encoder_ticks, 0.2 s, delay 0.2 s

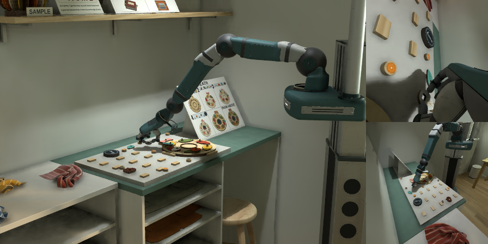R joints 17 75 69 -9 -41, 738 -223 41, 11 -45 -88, 97 25 0, 16, tips 17 25 107, 17 68 108, 6 44 68. Torso joints 767. Base. Camera 355 1946 676, 10 -97 -24, -99 -10 0
2245,2905,2836,1941,1578,16,17,25,107,17,68,108,6,44,68,767,0,0,2048

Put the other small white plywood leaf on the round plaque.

2236,2878,2887,1920,1583,13,17,27,106,17,65,107,7,44,68,767,0,0,2048
